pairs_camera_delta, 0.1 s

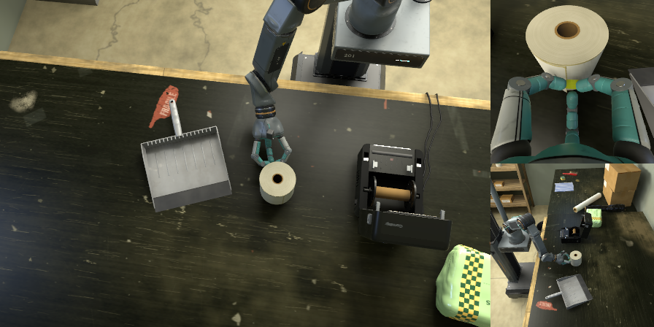R 81 5 1238, 14 95 27, -88 -1 48, 15, tips 0 -19 133, 12 8 133, -12 7 131. Camera 1226, -5 -32 -95

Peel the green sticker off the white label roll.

position x=-10 y=-2 z=+1 rotation rx=+0.0 ry=+0.1 rz=+0.0 grip=-3 thumb thumb_x=+0 thumb_y=+2 thumb_z=-1 index index_x=-1 index_y=-1 index_z=-1 middle middle_x=+0 middle_y=+0 middle_z=+0
